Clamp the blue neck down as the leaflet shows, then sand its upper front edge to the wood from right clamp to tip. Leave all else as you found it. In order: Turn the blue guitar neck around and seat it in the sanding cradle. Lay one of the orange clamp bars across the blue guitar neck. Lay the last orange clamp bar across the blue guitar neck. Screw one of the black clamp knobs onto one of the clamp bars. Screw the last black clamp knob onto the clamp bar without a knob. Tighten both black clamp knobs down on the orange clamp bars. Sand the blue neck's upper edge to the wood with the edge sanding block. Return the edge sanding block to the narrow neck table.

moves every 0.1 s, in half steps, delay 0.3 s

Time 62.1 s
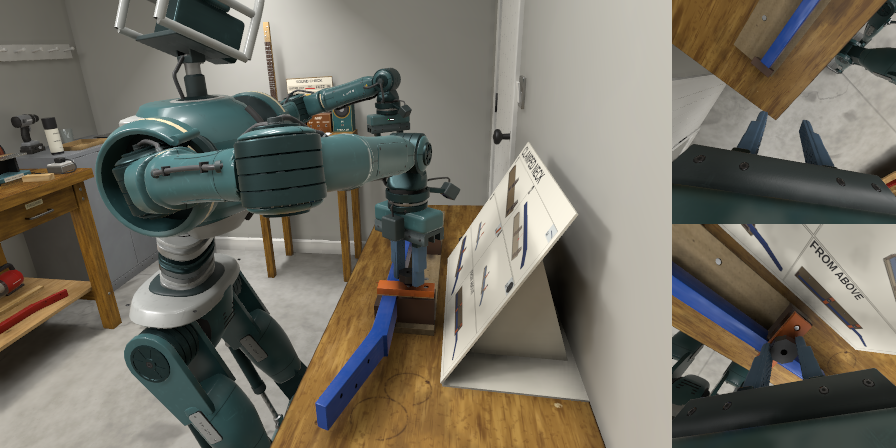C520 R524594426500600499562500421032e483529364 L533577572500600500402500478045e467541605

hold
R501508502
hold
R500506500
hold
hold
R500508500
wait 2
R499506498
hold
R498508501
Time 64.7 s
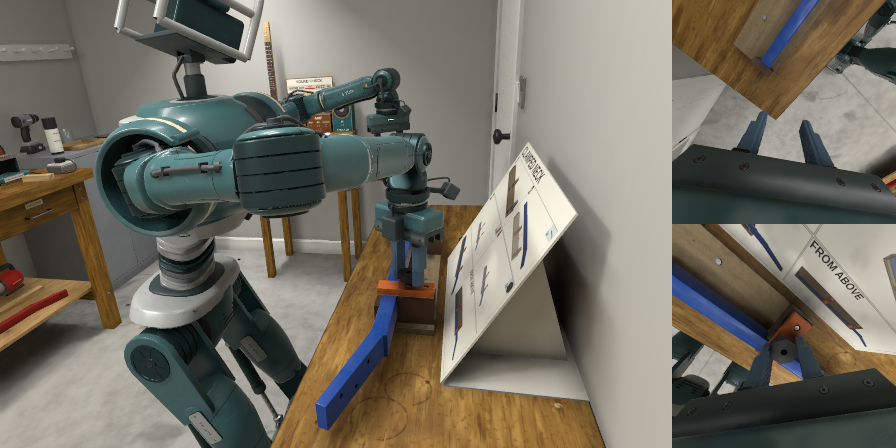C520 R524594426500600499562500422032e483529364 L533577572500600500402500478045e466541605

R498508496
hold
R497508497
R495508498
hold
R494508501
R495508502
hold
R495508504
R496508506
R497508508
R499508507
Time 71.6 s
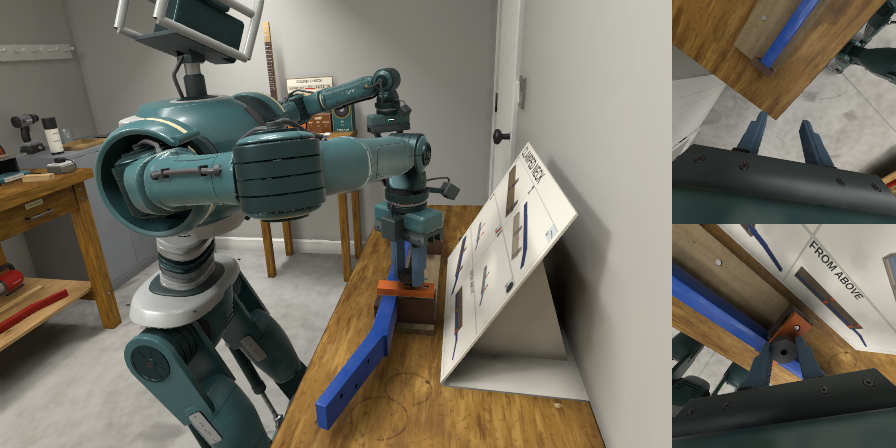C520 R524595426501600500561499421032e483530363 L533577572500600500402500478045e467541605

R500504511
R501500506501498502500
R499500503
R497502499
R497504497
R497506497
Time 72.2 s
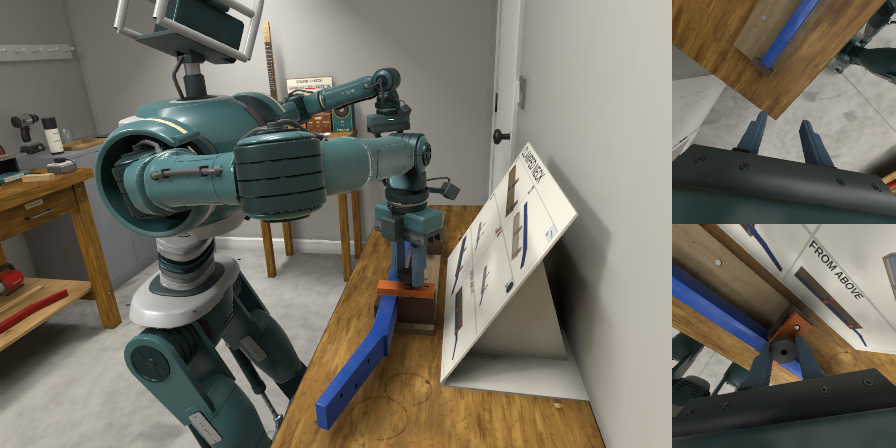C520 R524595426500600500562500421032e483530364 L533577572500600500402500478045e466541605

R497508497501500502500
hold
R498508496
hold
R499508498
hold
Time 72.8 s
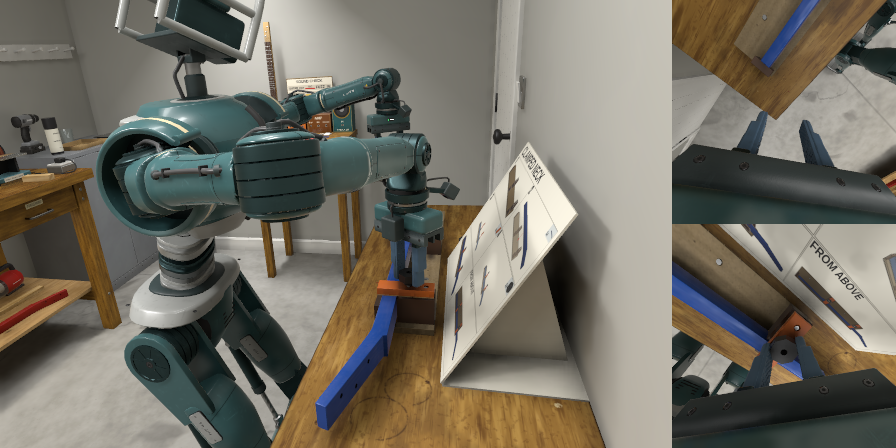C520 R524595426500600500562500422032e483530363 L533577572500600500402500478045e466541605

hold
R501508497
R504508498
R504508500
R506508499
R508508499
R511508500
R514508498
R513506499
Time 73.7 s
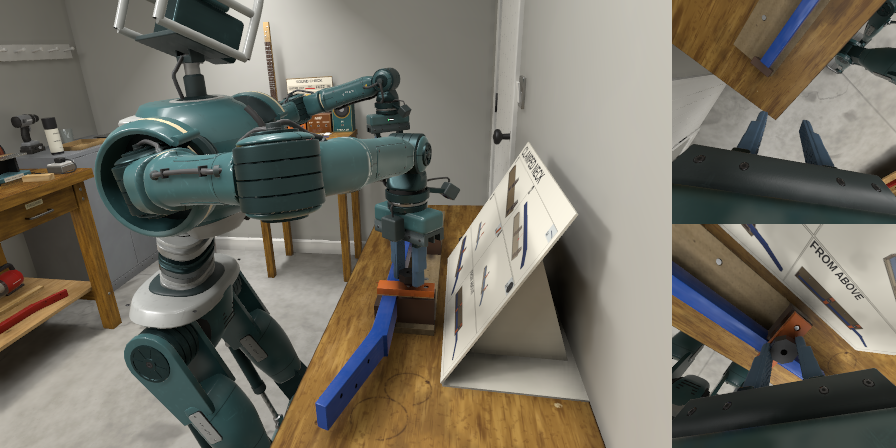C520 R524595426500600500562500422032e483530363 L533577572500600500402500478045e467541605

R510506498
R505506498502502499500
R499506498
R497506497
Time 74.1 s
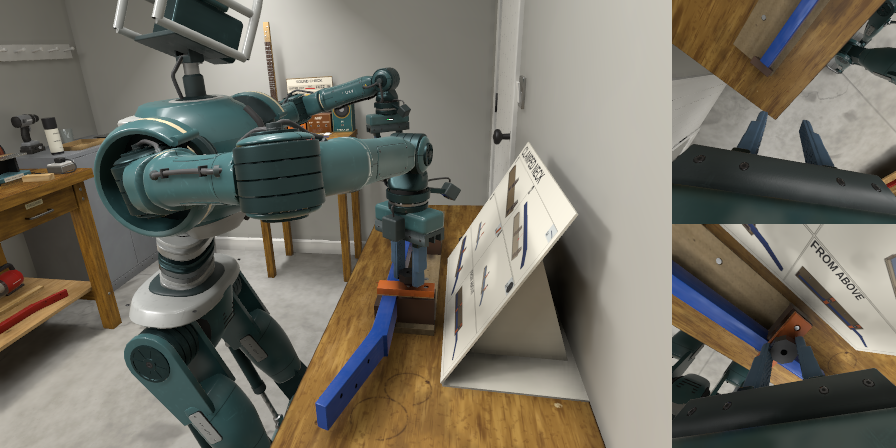C520 R524595426499600500562500422032e483530364 L532577572500600500402500478045e466541605

R493506499
hold
hold
R493508499
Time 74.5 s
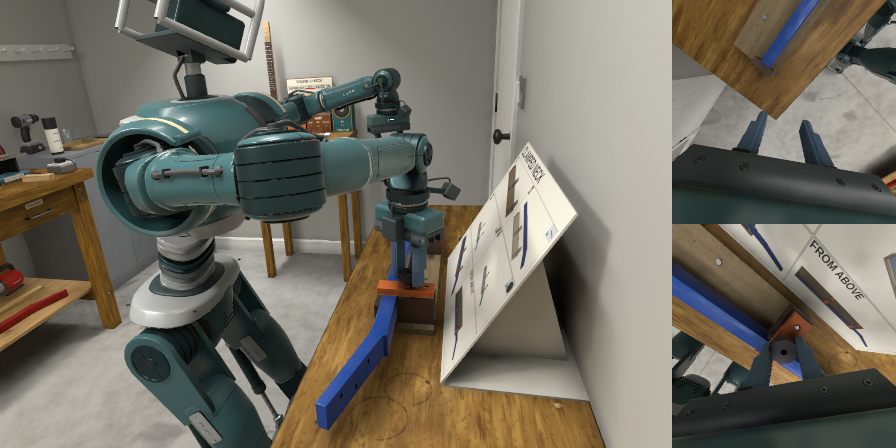C520 R524595426500600500562500421032e483530363 L533577572500600500402500478045e467541605

R496508500
hold
R497508497
R496508495
hold
R499508494
R500508491
R500508489
R501508487
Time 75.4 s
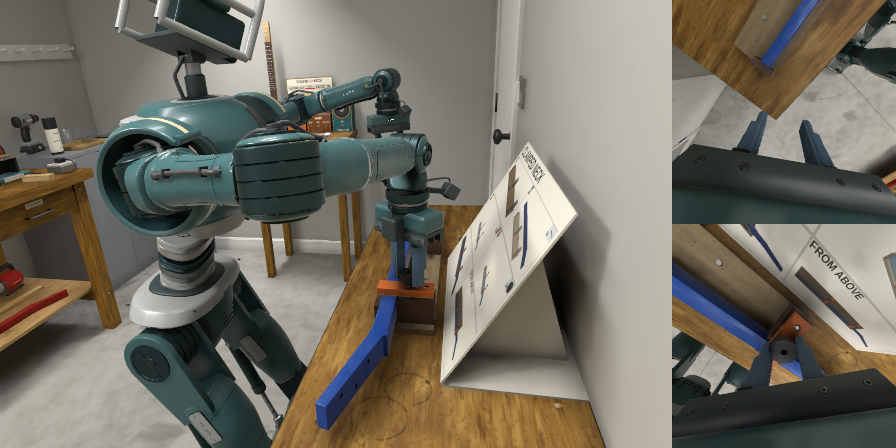C520 R524595426500600500562500421032e483530363 L533577572500600500402500478045e466541605

R502510484
hold
R501508488
R501508493
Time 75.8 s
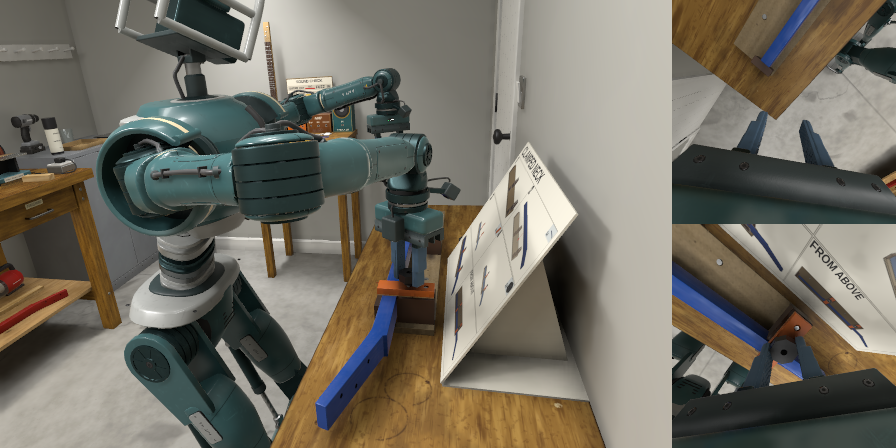C520 R524595426500600501562500421032e482530363 L533578573500600500402500478045e466541605

R501510497
R500510500
R499508503
R498508505
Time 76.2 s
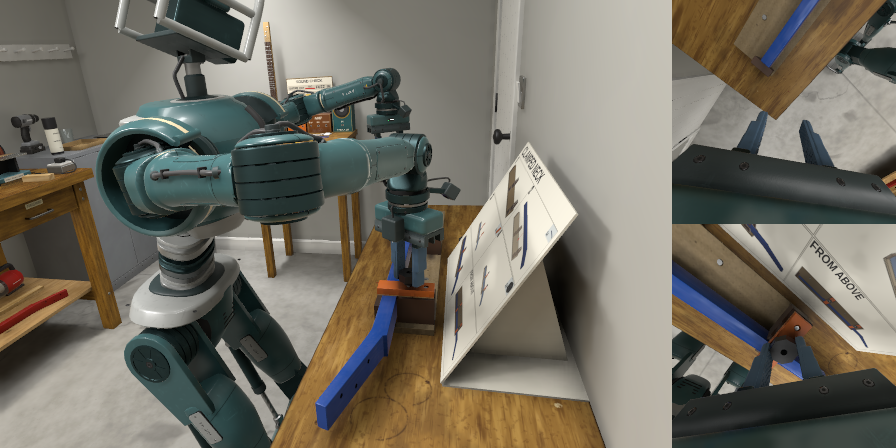C520 R524595426500600501562501421032e482530363 L533577572500600500402500478045e467541605

hold
R498508505499498503500
R497508503
R496506502
R497506503
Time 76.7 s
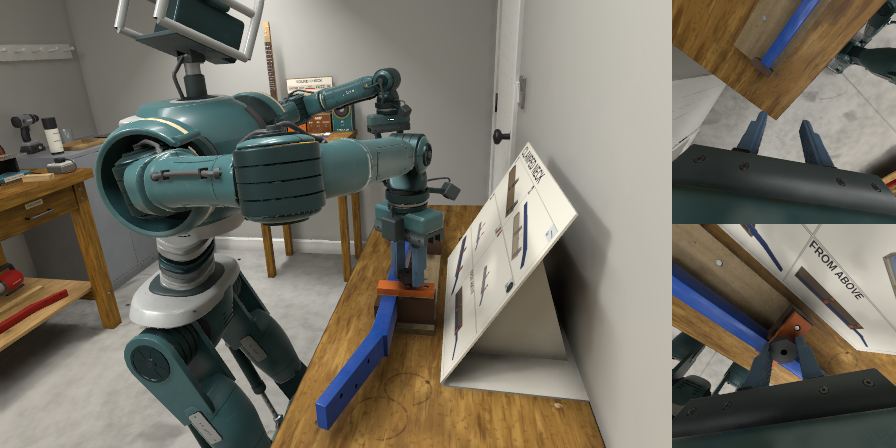C520 R524595426500600501561500421032e483530363 L533577572500600500402500478045e467541605

R496508502
R496508500
R493506499
R493508499
R489508496
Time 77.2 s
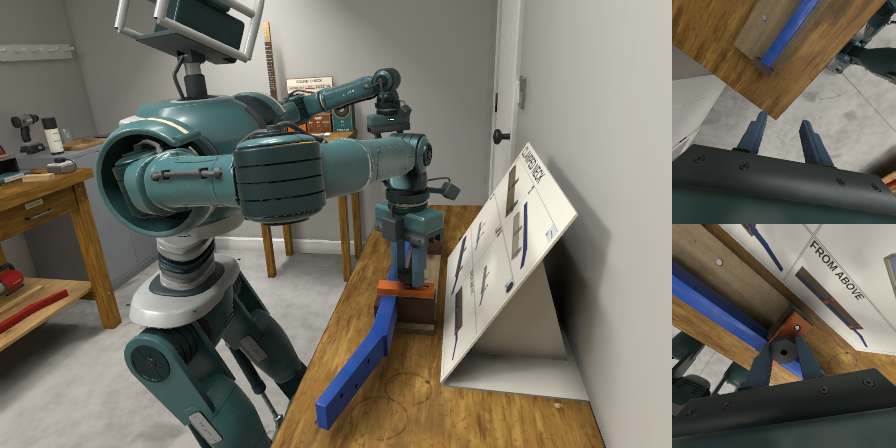C520 R524595426500600500562500421032e483530363 L533577572500600500402500478045e467541605

R489508494
R486508493
hold
R487508495
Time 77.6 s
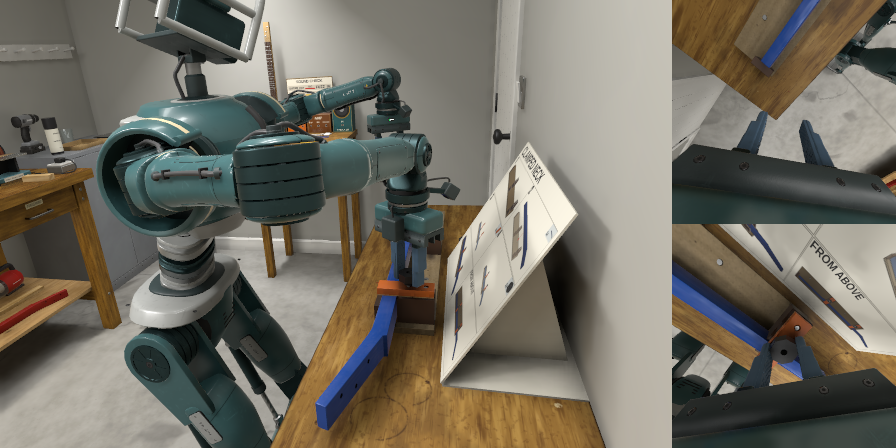C520 R524595426500600501562500421032e482530363 L533578573500600500402500478045e466541605

R492510497
R495510498
R500510500
R503510501
R503508503
hold
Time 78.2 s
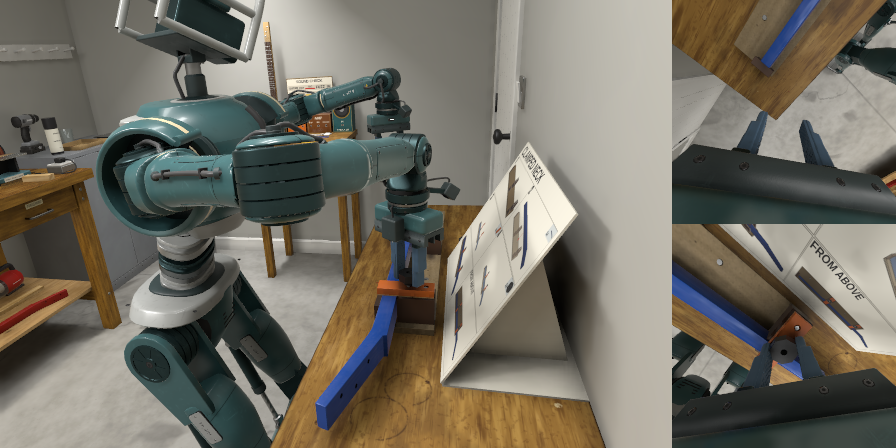C520 R524595426500600501562500421032e483530363 L533577572500600500402500478045e467541605

hold
R504508500500500500500
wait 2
R505508502
L507504490500500500506
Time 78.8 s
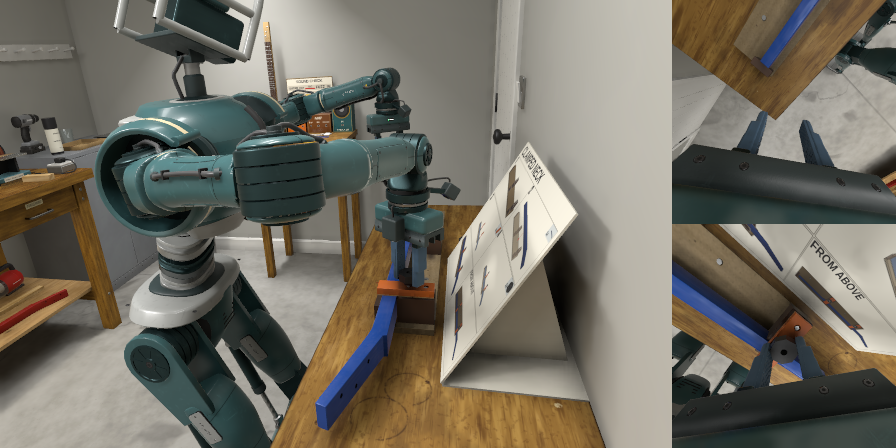C520 R524595426500600500562500422032e483531363 L533577572500600500402500478045e467541605

L519512469
L532522446500502500500
L545528425500504500500
L550532411500504500500
L551534409501504502500
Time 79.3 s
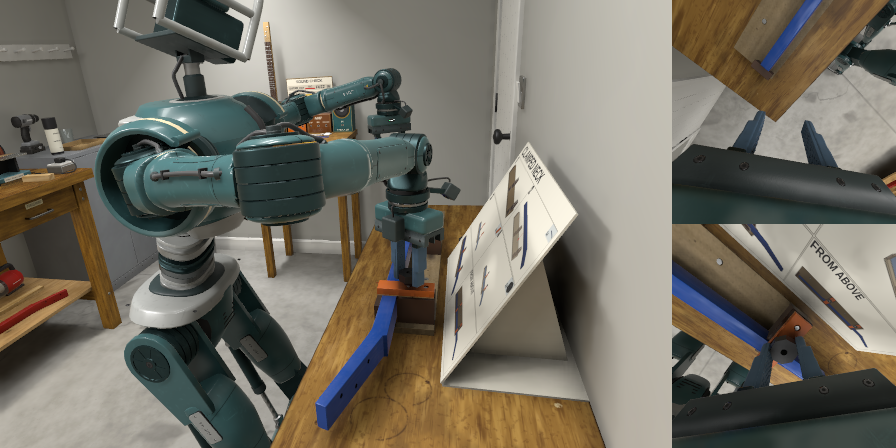C520 R524595426500600500562500422032e483531363 L535579568500600500402500478051e472542603

L551534409
L553532408500504500500
L551532409
L552534411497504499500e569516440
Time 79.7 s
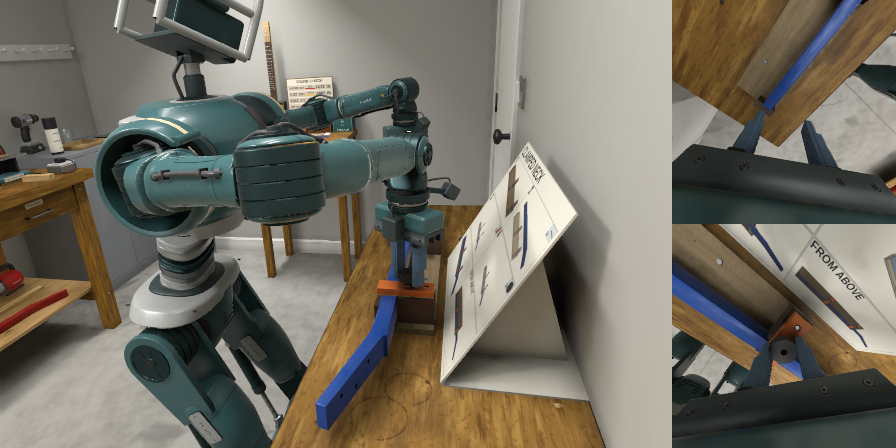C520 R524595426500600500562500422032e483531363 L543584552500600500402500481051e485545598

L552534411e567512435
L554532410499504498500
L553532408
L551534409500504500500
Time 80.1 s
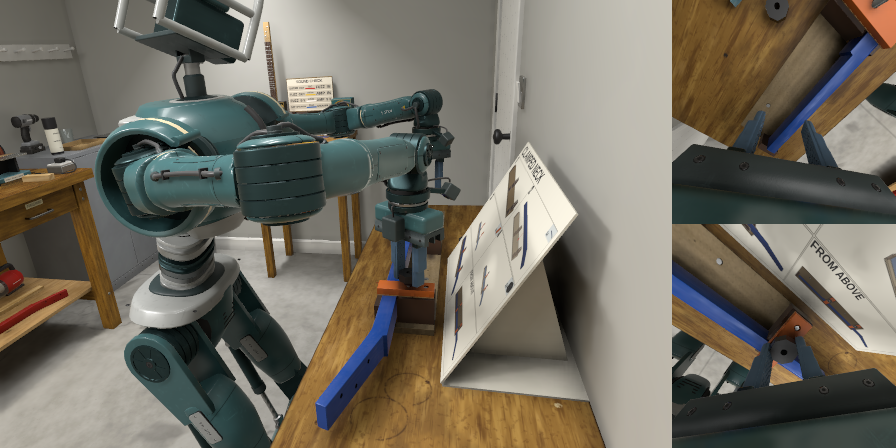C520 R524595426500600500562500422032e483530363 L554592531499600500401499484051e504550582

L547532415500504500500
L541526431
L530518454499502498500
L516510477
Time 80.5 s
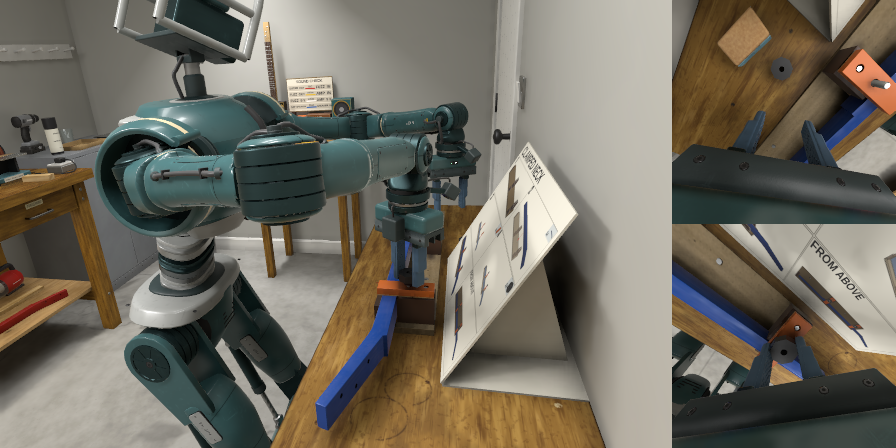C520 R524595426500600500562500422032e483530363 L563597514499600500401499486051e513553570

hold
hold
hold
hold
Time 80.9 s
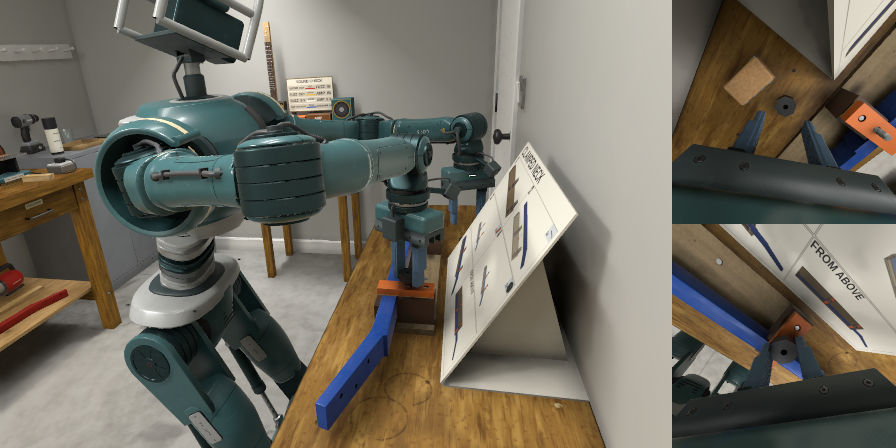C520 R524595426500600500562500422032e483530363 L569601503500600500401500487051e519554559

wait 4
L503502501
hold
hold
L498522496500508500504
L492542493500514500500
L490556493501514502500
L495554494501508502500
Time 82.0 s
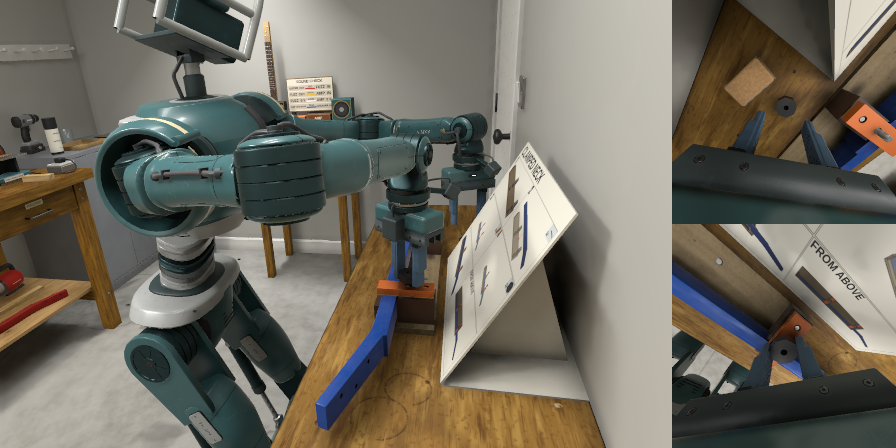C520 R524595426499600500562500422032e483530363 L569601503500600500401500487051e518554559

L498548496
L502538499
L501522502
hold
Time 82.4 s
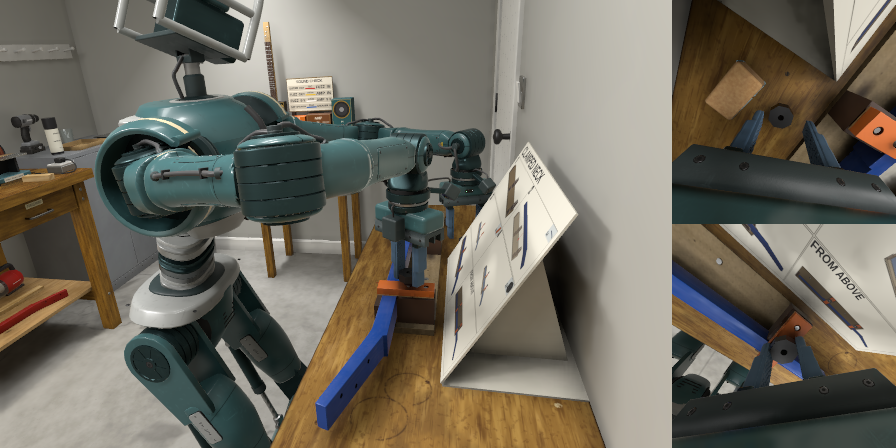C520 R524595426499600500562501422032e483530363 L567612501499600500400499496055e518559559

hold
L503502501500500500460
L503502501500500500460
L503502501500500500460
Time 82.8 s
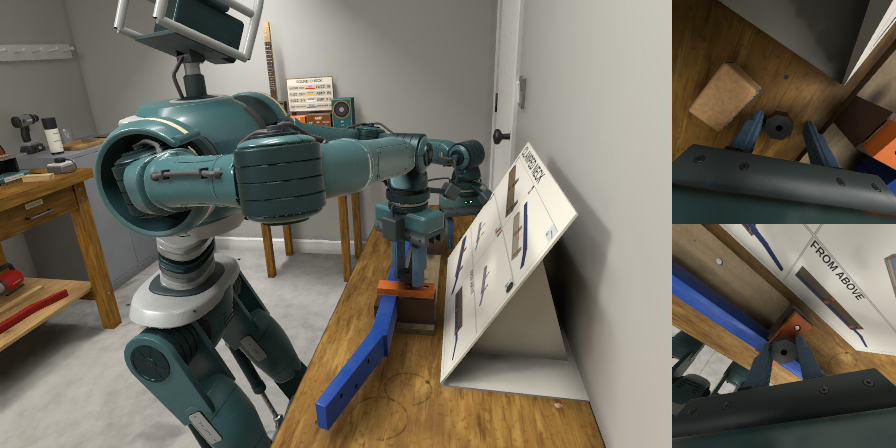C520 R524595426499600500562500422032e483530363 L567616501499600500400499496055e517560559

L503500501500500500460
L502500499500500500466
hold
L502502499
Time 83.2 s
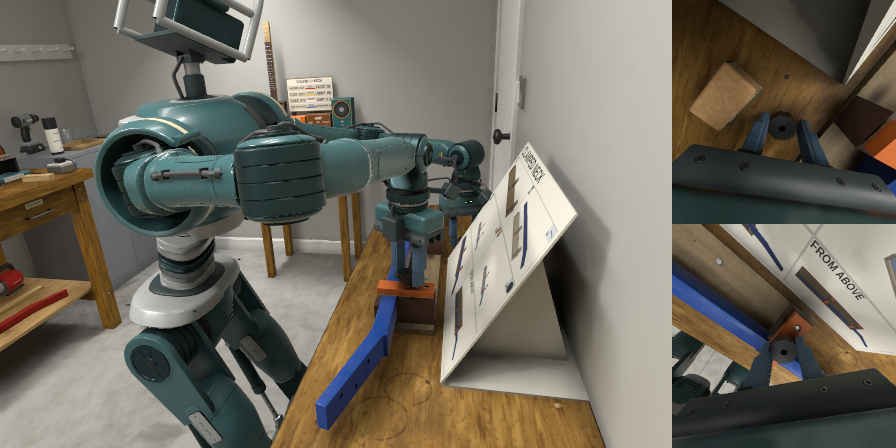C520 R524595426499600500562501422032e483530363 L567616501500600500400500496034e517560559

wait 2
L501476502
L500446500
L497420497500504500500
L490410493500506500500
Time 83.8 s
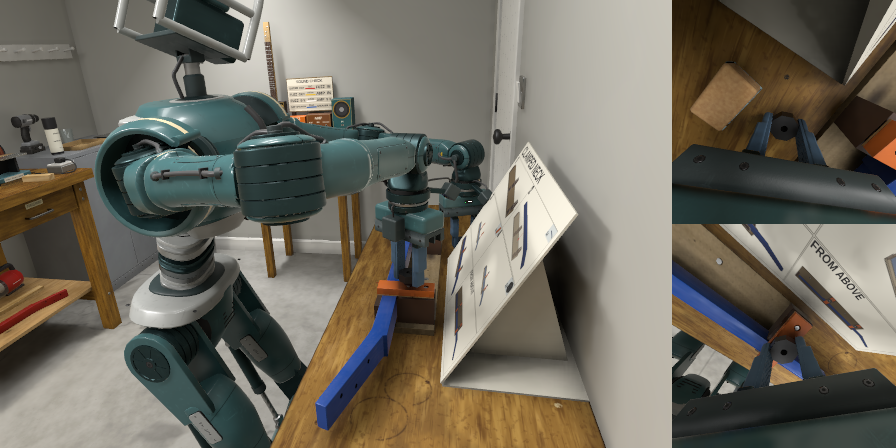C520 R524595426499600500562501422032e483530363 L567616501500600500400500496032e517560559

L476412485500510500500
L455426474501512502500
L435456464501514502500
L424484458501512502500
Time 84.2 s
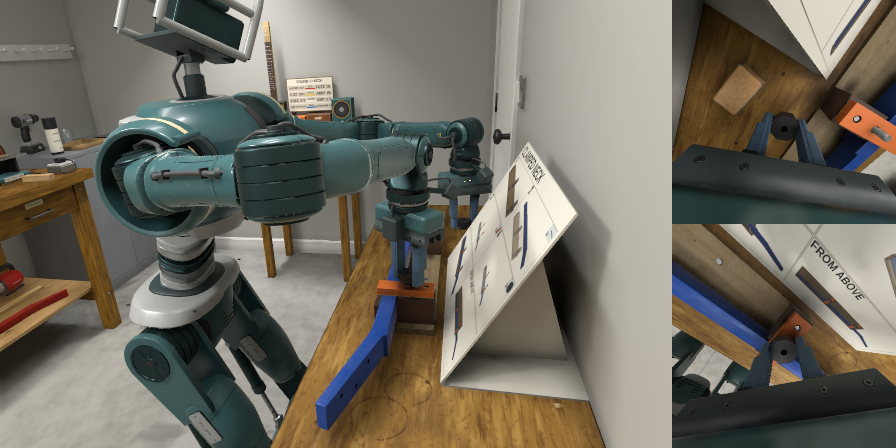C520 R524595426499600500562501422032e483530363 L566601501500600500400500498032e518554559

L432500461499510503500
L447502469499508503500
L470502483
L490502493500502500500
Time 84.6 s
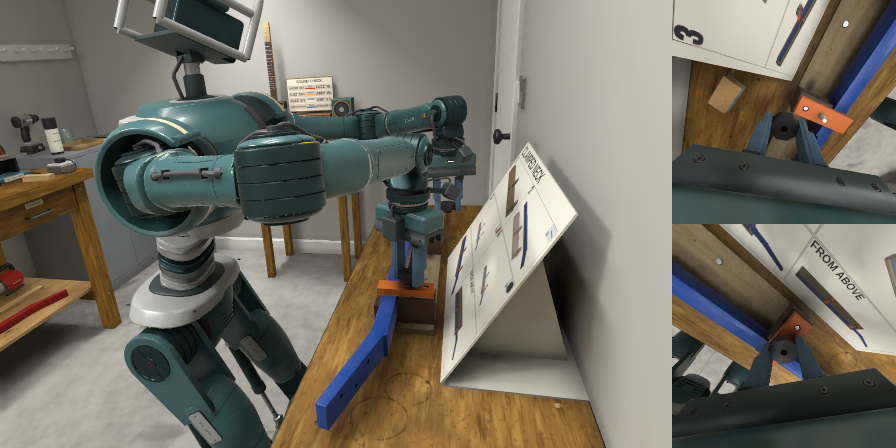C520 R524595426499600500562501422032e483530363 L554590494501600501400501507032e519551560

hold
hold
hold
hold
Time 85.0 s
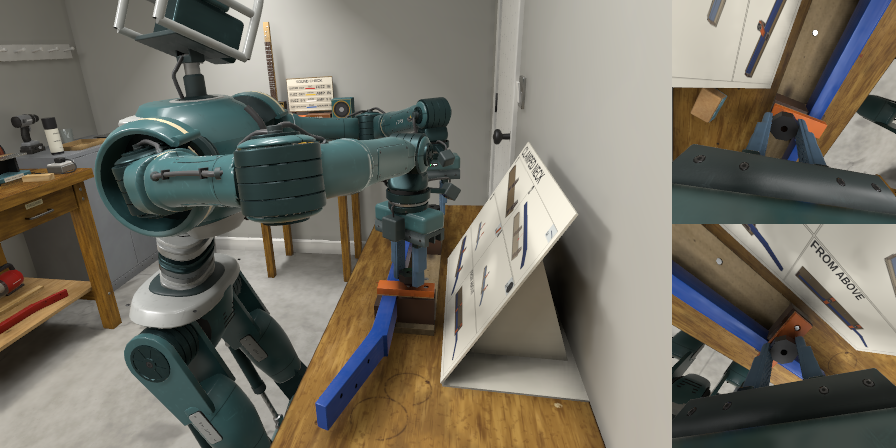C520 R524595426499600500562501422032e483530363 L546590490500600500401500511032e519552559

hold
L494504507
L486504513
L479506521
L477506521
L484508514501500502500
L494508507
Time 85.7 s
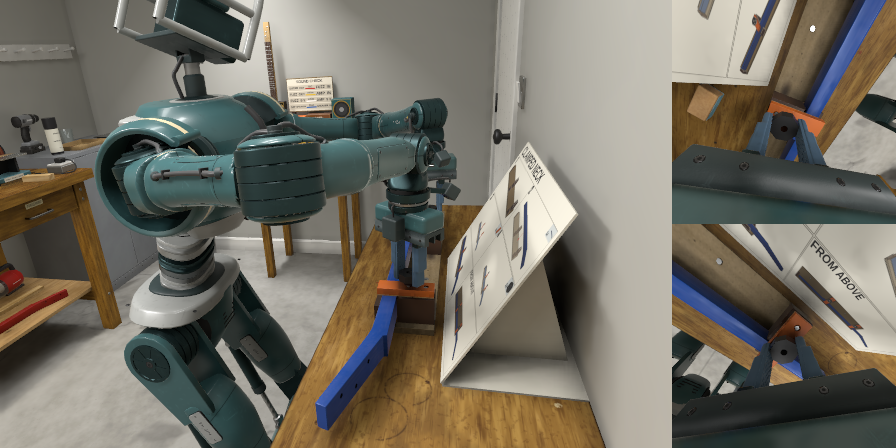C520 R524595426499600500562501422032e483530363 L544591492500600500401500511032e518552561

hold
hold
L502502499
hold
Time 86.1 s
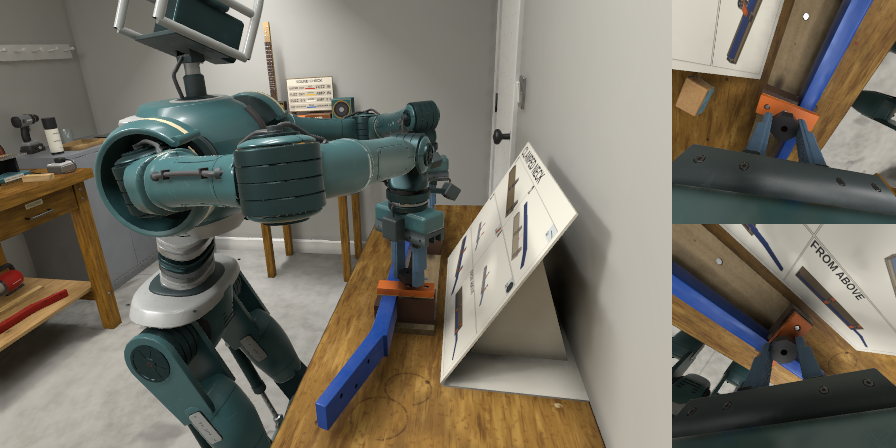C520 R524595426499600500562501422032e483530363 L541592494500600501401500511032e516553564

hold
L502506499
L502510499
L503512501
L503512501
L503512501
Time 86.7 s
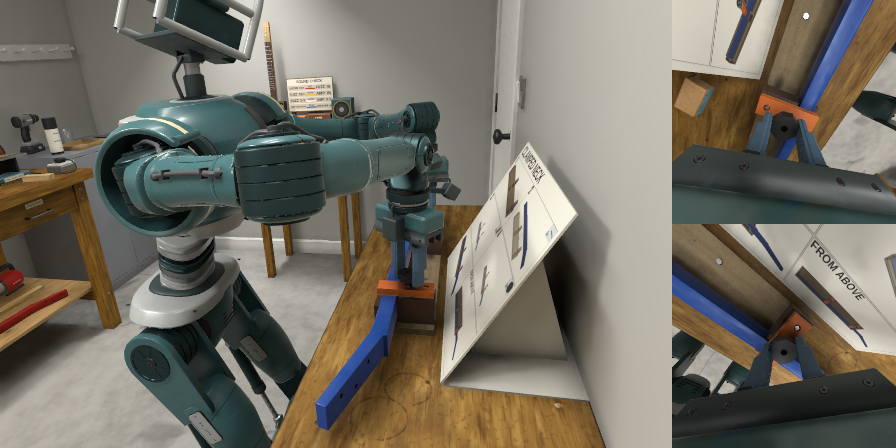C520 R524595426499600500562501422032e483530363 L541593494500600501401500511032e516553564

L503512501
L503510501
L503510501
L502512499
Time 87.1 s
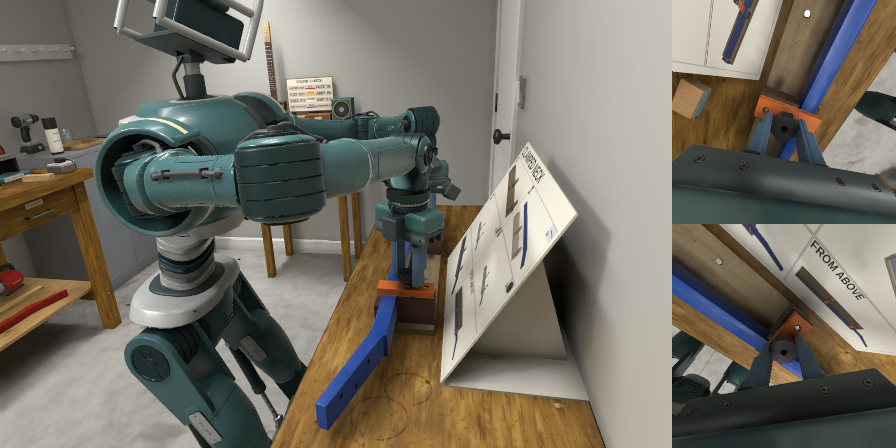C520 R524595426499600500562501422032e483530363 L541595494500600501401500511032e516554564

L503512501
L503512501
hold
R503502501500500500500 L503502501
hold
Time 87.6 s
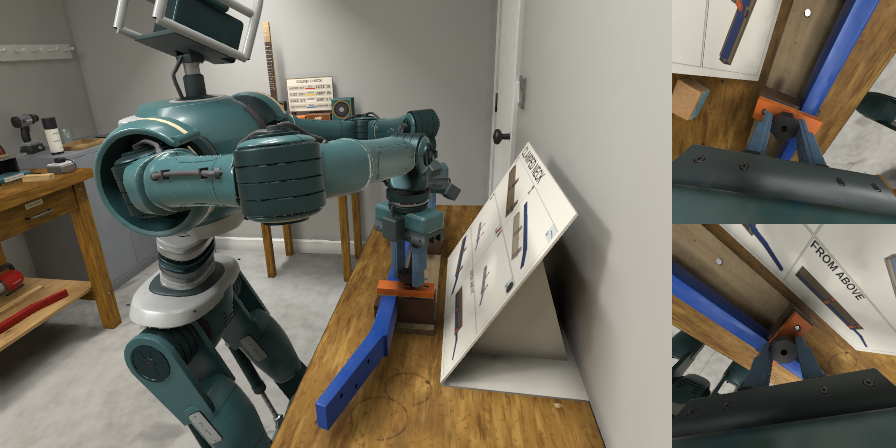C520 R524595426499600500562500422032e483530363 L541596494500600500401500511032e516555564

hold
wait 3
R503502501500548500500 L503502501500548500500
R503502501500594500500 L503502501500596500500
R503502501500618500500e501494502 L503502501499618498500
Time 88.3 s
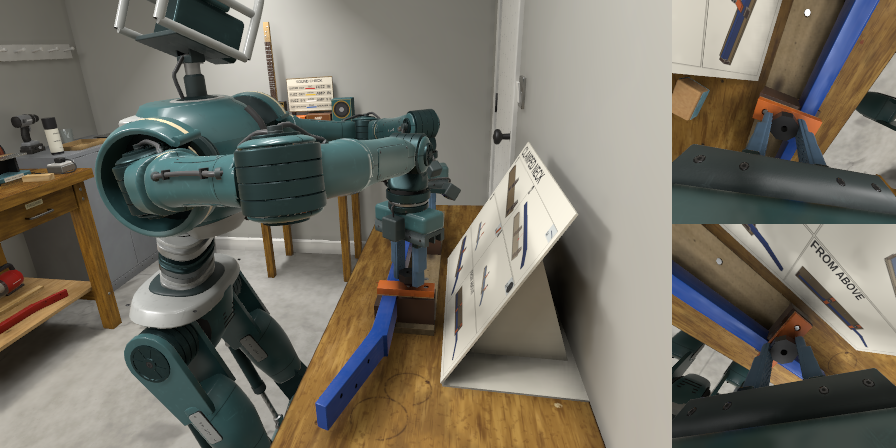C520 R524595426499600500562501422032e483530363 L541596494500600500401500511032e516555564

R503502501500620500500 L503502501499618498500
R503502501500620500500 L503502501499618498500
R504502500500620500500e499488503 L501502502499618498500
R504502500500622500500 L501504502499618498500
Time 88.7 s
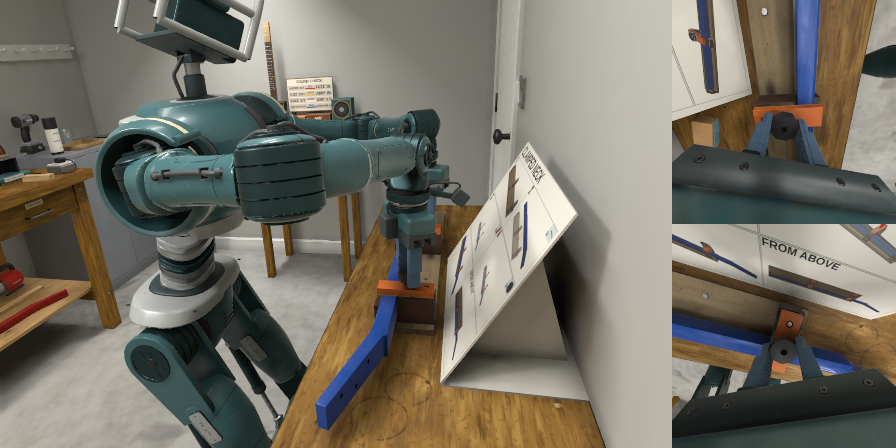C520 R524595426499600501503501400032e483530363 L541596494500600500427499569032e516554564

R504502500500620500500 L501504502499620498500
R504502498499620498500 L501504502499620498500
R504502498499620498500e499488503 L502504504499618498500
R504502498500622500500 L502504504497618499500
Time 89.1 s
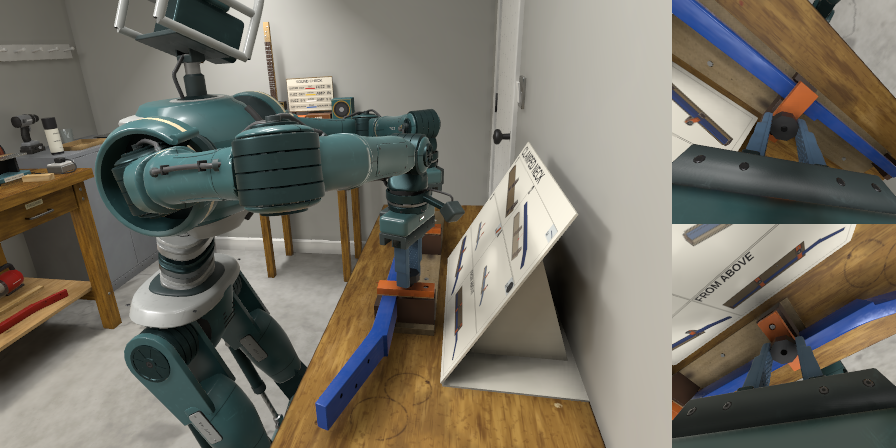C520 R524595426500600501435501424032e483528364 L541596494500600501492499600032e516553564

R504504498500622500500 L502504504497618499500
R504504498497620499500e500488504 L502504504497618499500e496490506
R504504498497620499500 L502504504497620499500
R504504498500620500500 L502504504497620499500
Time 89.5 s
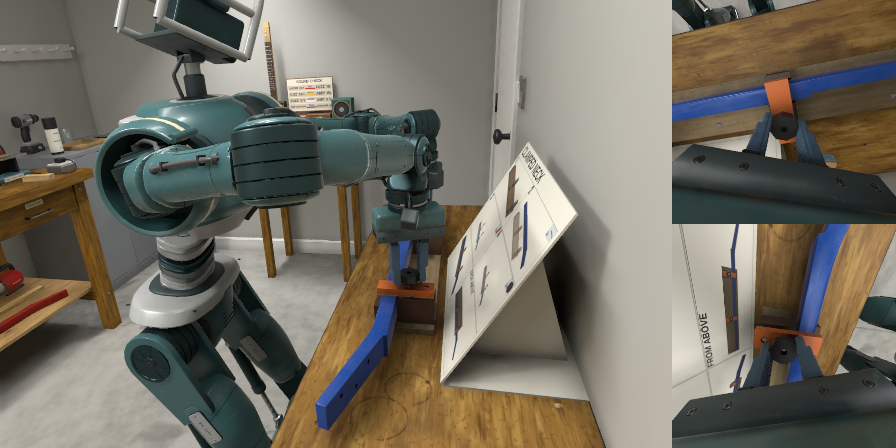C520 R524595426500600501400500499032e483526364 L541596494500600501570500571032e516552564

R504504498500622500500e500486504 L502504505497618499500
R502504499497622499500 L502504505499618498500
R502504499498620501500 L504504505499618498500
R502504499498620501500 L504504505499618498500
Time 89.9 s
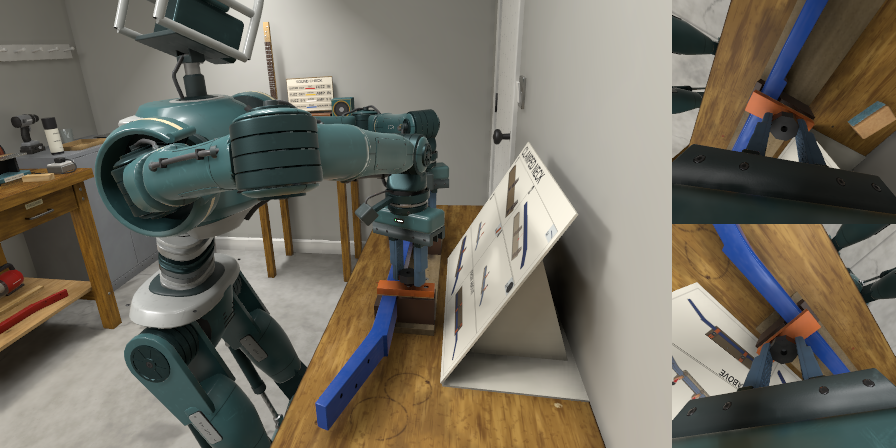C520 R524595426501600501434500575032e483524365 L541596494500600500600500493032e516551565

R502504499498620501500 L504504505499618498500
R502504499498622501500e501484508 L504504505497618499500
R502504499498620501500 L503504503497618499500
R502504499498620501500 L503504503497620499500
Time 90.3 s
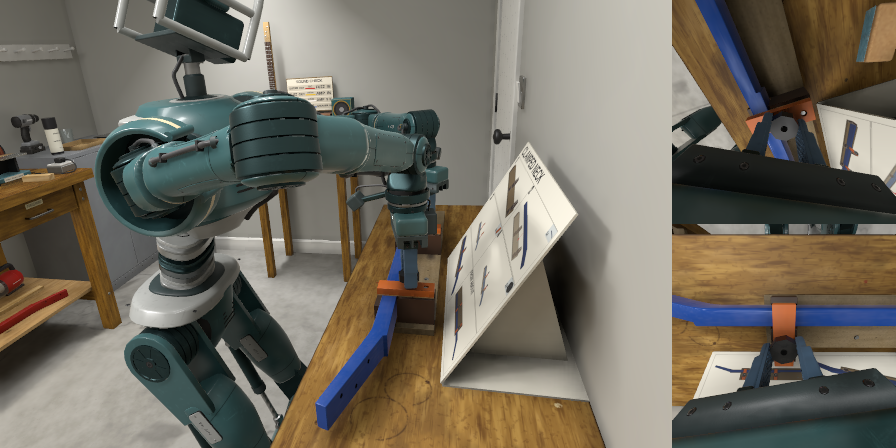C520 R524595426501600500524500597032e483521366 L541596494499600500552501415032e516550565

R502504499498620501500 L505504502497618499500
R502504499500620500500e500482511 L505506502497618499500e498492505
R502504499500614500500 L505506502497610499500
R502504499498574501500 L505506502497572499500
